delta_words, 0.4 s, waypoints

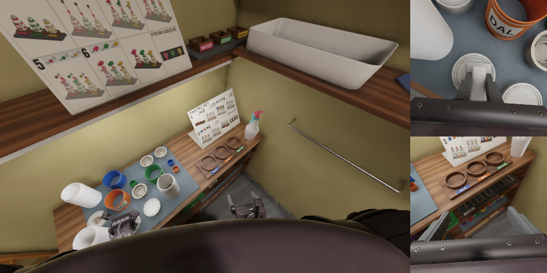R 167 672 164, -10 62 78, 99 0 13, 104. L -377 808 76, -32 94 13, 38 0 92, 23. Base. Head -7 53. Camera 1650, 0 80 61, 100 0 0

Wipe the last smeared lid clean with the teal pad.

R right 0 L left 8 down 2 away 5 tipaway 0 close 6 B500500500
